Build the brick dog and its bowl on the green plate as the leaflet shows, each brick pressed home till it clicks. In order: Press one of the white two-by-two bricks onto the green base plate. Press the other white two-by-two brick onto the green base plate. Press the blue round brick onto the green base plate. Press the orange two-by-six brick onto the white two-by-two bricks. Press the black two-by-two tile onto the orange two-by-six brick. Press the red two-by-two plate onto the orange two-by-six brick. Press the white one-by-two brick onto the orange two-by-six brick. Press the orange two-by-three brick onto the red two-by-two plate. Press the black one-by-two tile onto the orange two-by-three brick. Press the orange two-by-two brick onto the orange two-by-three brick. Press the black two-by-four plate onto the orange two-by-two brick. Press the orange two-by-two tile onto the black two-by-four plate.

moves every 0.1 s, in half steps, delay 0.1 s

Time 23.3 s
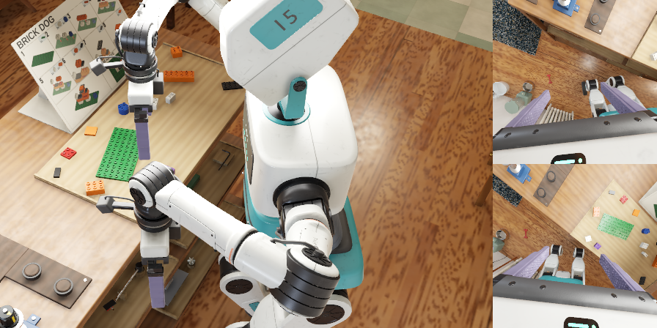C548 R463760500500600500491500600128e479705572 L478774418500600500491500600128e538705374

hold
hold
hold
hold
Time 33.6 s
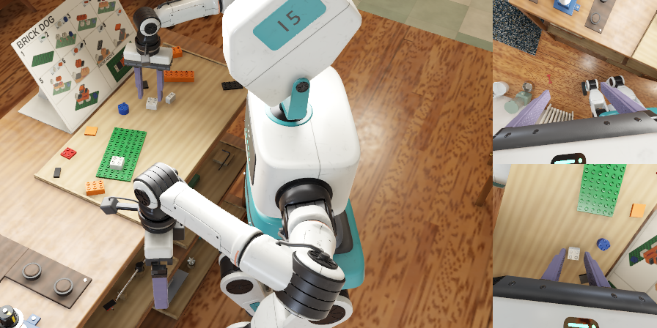C548 R452825604500600500401500510046e521750631 L479773418500600500491500600128e540705373

hold
hold
hold
hold
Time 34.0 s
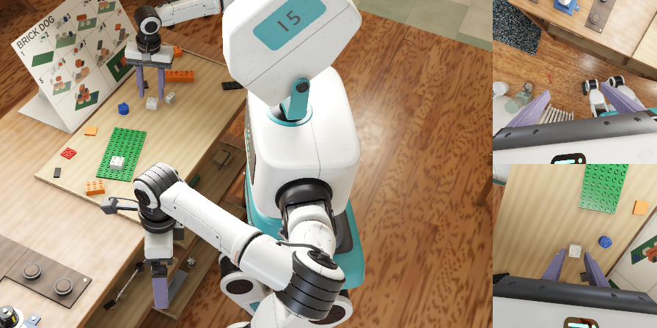C548 R452825605500600500400500509046e522751631 L479773418500600500491500600128e540705373

hold
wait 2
R500514502
R500526502
R500534502
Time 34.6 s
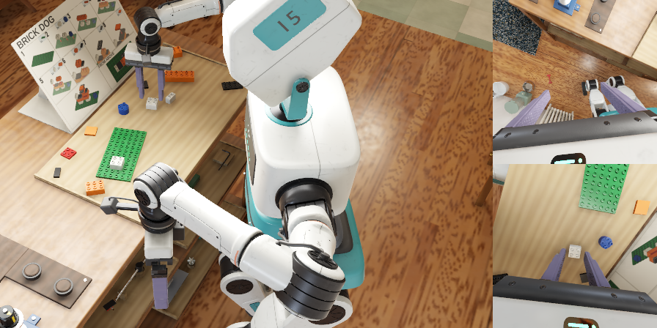C548 R452827605500600500400500509046e522751631 L479773418500600500491500600128e540705373

R500534500
R500524500
R500510502
R500504500
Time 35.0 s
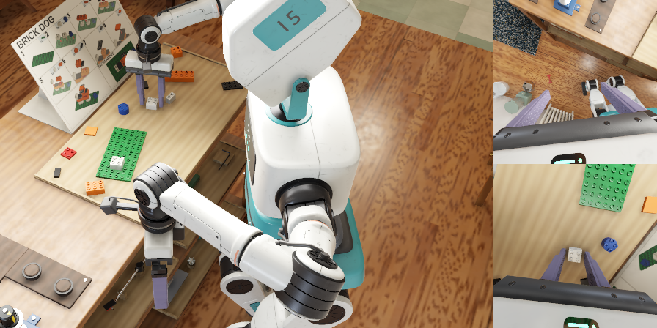C548 R452833605501600500400501509046e521751631 L479773418500600500491500600128e540705373

hold
R500500500
R500498500500500500460
R500498500500500500460
R500500500500500500460
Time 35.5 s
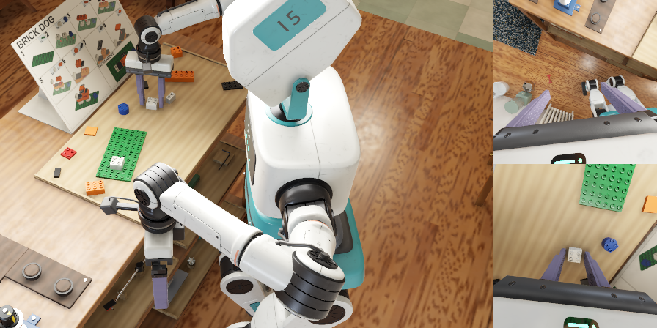C548 R452833605500600500400500509046e521751631 L479773418500600500491500600128e540705373

hold
hold
hold
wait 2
R500500500500500500469
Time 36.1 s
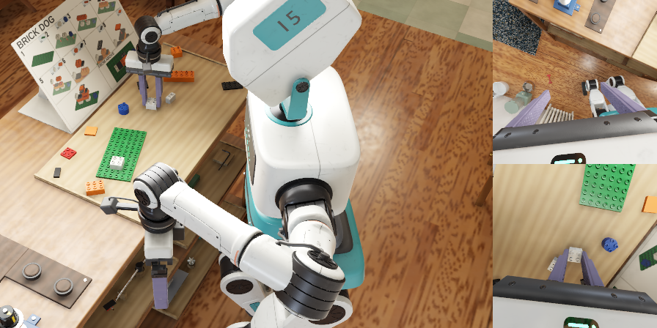C548 R452833605500600500400500509031e521751631 L479773418500600500491500600128e540705373

hold
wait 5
R500480498
R498460491
R487456463e481486492
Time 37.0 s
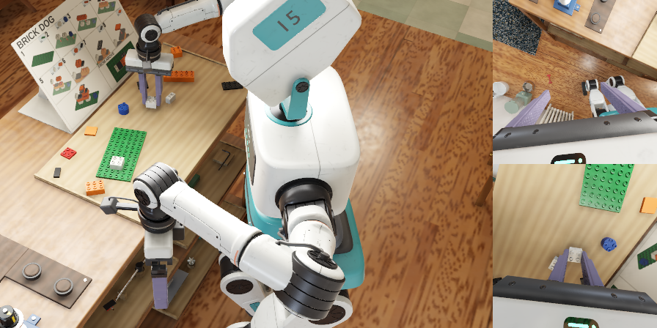C548 R452830605500600500400500509030e521751631 L479773418500600500491500600128e540705373

R477466432e456478487
R470480408e435472478
R469494395500502500500e425472470
R467500391
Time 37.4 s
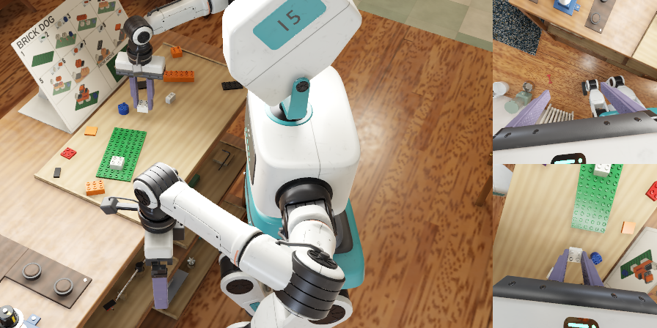C548 R447824589500600500400500509031e513747628 L479773418500600500491500600128e539705373

R465500391
R467502393
R469504402498502502500
R478518428
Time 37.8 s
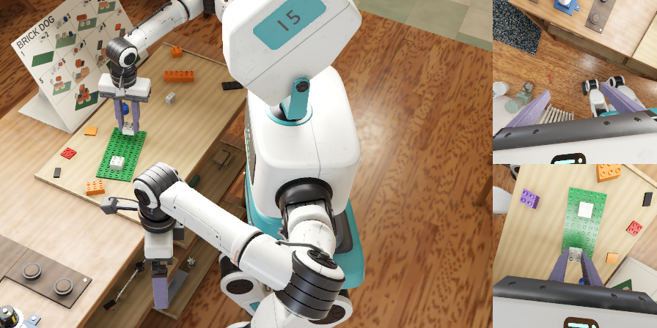C548 R439825566501600501401500510030e494743618 L479773418500600500491500600128e539705373

R486530458
R493528482e483502484
R499516496500502500500
hold
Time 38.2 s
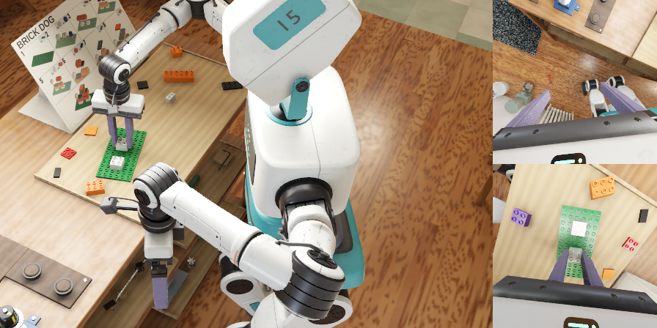C548 R437830558500600500401500511030e486743611 L479773418500600500491500600128e540705373

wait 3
R500500500
hold
hold
R500504500
R500506500
R500506500
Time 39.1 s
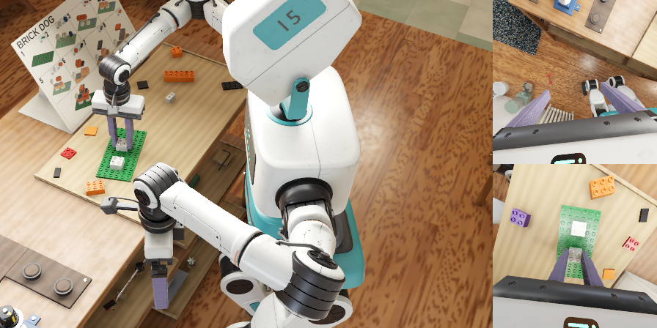C548 R437831558500600500401500512030e486743611 L479773418500600500491500600128e540705373

R502504500
R502508500
R502514500
R500518500
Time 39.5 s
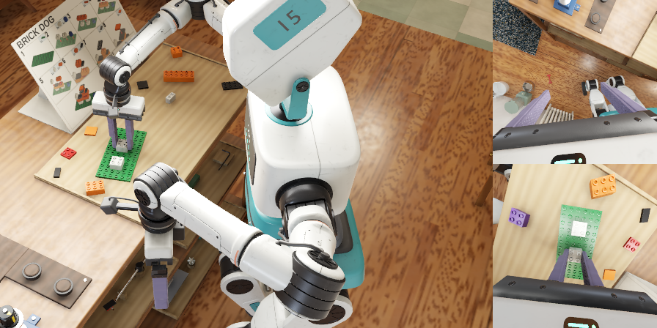C548 R437831558500600500401500512030e486743611 L479773418500600500491500600128e540705373

R500520500
R500518500
hold
hold
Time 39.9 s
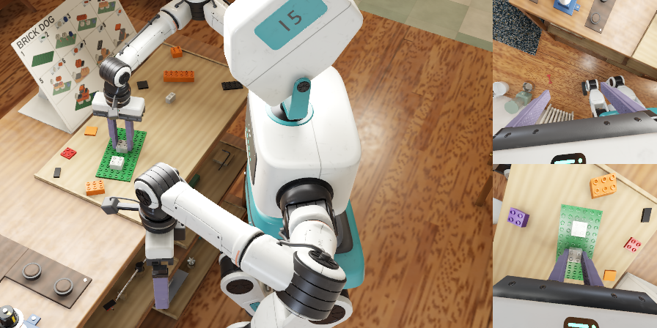C548 R437832558500600500401500512030e485744611 L479773418500600500491500600128e539705373

R500510500
R500502500500500500516
R500500500
hold
hold
